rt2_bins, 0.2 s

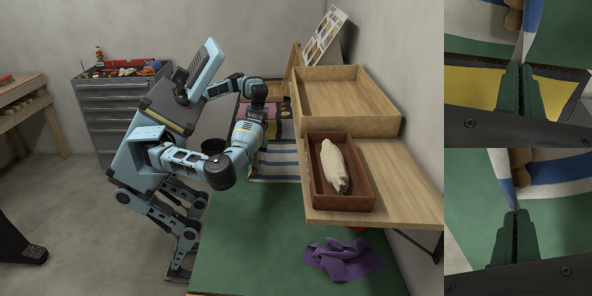R 465 -135 96, -12 0 -99, 99 -2 -12, 2. L 468 175 96, -11 1 -99, -99 5 11, 2. Base. Camera 541 -1221 833, -16 84 -52, 99 13 -8

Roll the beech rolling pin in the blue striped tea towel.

0 138 127 123 129 135 128 255 138 128 123 128 136 128 255 128 128 128
